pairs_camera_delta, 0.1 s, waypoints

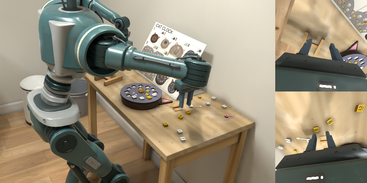R 211 55 1365, -4 88 48, -87 20 -45, 31. L -87 -160 1636, -5 88 47, 83 30 -46, 60. Base. Camera 1519, 4 -88 -47

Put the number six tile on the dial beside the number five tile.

R: position x=+18 y=+7 z=-1 rotation rx=+0.0 ry=+0.1 rz=-0.3 | L: position x=+0 y=+0 z=+0 rotation rx=+0.0 ry=-0.7 rz=-0.4 | base forward=+0 left=+0 turn_left=+0.0
